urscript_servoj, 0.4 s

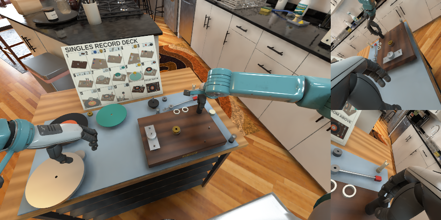R joints 74 58 -82 114 37 -82 89, 511 -304 105, 0 1 -100, 88 -47 -1, 18, tips 13 30 124, 25 63 125, 6 63 124. L joints 47 51 -39 130 74 -77 -4, 389 148 173, 1 1 -100, -41 91 0, 50, tips 15 -15 124, 24 -80 125, 6 -79 125. Torso joints 307. Base. Head -18 49. Camera 142 -24 560, 63 -20 -75, -30 -95 0
servoj([1.2896, 1.0166, -1.4324, 1.9911, 0.6470, -1.4234, 1.5531]) # right
rq_move(208) # right
set_thumb([0.013, 0.030, 0.124]) # right
set_index([0.025, 0.063, 0.125]) # right
set_middle([0.006, 0.063, 0.124]) # right
servoj([0.8272, 0.8881, -0.6891, 2.2720, 1.2834, -1.3452, -0.0661]) # left
rq_move(123) # left
set_thumb([0.015, -0.015, 0.124]) # left
set_index([0.024, -0.080, 0.125]) # left
set_middle([0.006, -0.079, 0.125]) # left
set_torso([0.307])
set_base([0.000, 0.000, 0.0000])
set_head([-0.3098, 0.8478])

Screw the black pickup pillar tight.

servoj([1.2726, 0.7576, -1.3490, 1.7697, 0.7161, -1.9223, 2.1036]) # right
rq_move(248) # right
set_thumb([0.016, 0.039, 0.121]) # right
set_index([0.023, 0.058, 0.124]) # right
set_middle([0.006, 0.059, 0.123]) # right
servoj([0.8263, 0.8874, -0.6899, 2.2708, 1.2825, -1.3440, -0.0670]) # left
set_base([0.000, 0.000, 0.0001])
